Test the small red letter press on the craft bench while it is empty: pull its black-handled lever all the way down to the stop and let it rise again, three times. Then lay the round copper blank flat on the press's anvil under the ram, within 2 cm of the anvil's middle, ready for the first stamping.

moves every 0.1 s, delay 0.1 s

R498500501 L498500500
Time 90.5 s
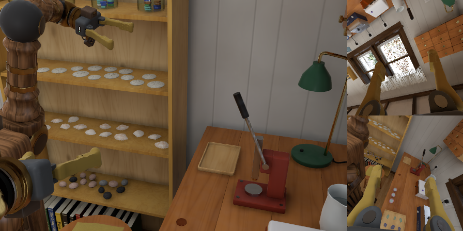C527 R458586373525532591596482481100e378586286 L466574512590526465540481590100e412550459

L500500501502501500500
R498499501 L503503501505502501500
L510508502512505502500
L517514502520508502500
L525519503528512503500e535510497
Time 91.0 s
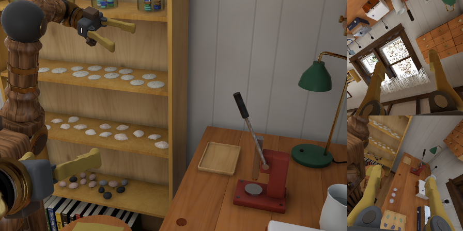C527 R458586373525532591596482481100e378586286 L469576512588531464544473585100e414551459

L530524504534515503500e540512497
L533527504537518504500e543514497
L535528504538521503500e543516497
L535528503538523502500e542517497
L534528503537524501500e540518497
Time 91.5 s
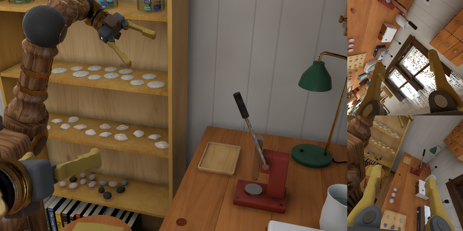C527 R458586373525532591596482481100e378586286 L481586513578550464562443554100e424553460

L533527503536526500500e538518497
L533526503536527500500e537519497
L532526503535528499500e536520498
L532526503534529498500e535521498
L532526502532530498500e534521499
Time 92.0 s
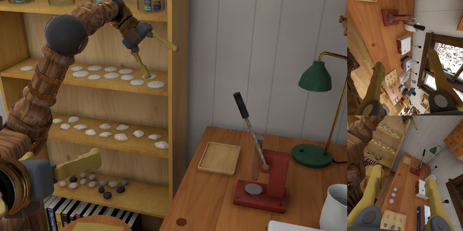C527 R458586373525532591596482481100e378586286 L497598514564570467571430490100e437559461

L532525502531531497500e533522499
L532524502531531497500
L532524502530532496500
L532524502530533496500
L532524502529534495500e529524502
